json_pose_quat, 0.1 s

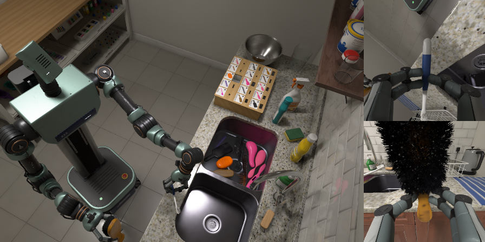R 618 -204 1037, 95 24 -18, 25 -97 6, 21, tips 0 -21 145, 12 19 146, -12 15 146. L 666 89 1009, -4 -50 -86, 64 65 -41, 7, tips 0 15 130, 12 -10 131, -12 -9 130. Base. Camera 917 -201 2193, -33 44 -84, 76 65 4
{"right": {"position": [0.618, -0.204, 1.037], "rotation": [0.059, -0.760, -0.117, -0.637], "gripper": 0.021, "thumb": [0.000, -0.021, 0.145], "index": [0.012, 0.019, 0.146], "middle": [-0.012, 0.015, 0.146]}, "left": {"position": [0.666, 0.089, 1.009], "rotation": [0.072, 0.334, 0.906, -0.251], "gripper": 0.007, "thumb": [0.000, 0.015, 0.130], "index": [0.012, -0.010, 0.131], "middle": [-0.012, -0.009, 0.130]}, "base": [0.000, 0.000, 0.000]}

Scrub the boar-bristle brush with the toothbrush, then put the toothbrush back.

{"right": {"position": [0.606, -0.239, 1.033], "rotation": [0.080, -0.754, 0.011, -0.652], "gripper": 0.006, "thumb": [0.000, 0.008, 0.131], "index": [0.012, -0.003, 0.137], "middle": [-0.012, -0.010, 0.135]}, "left": {"position": [0.669, 0.093, 0.991], "rotation": [0.058, 0.457, 0.875, -0.150], "gripper": 0.000, "thumb": [0.000, 0.000, 0.120], "index": [0.012, 0.001, 0.125], "middle": [-0.012, 0.002, 0.123]}}
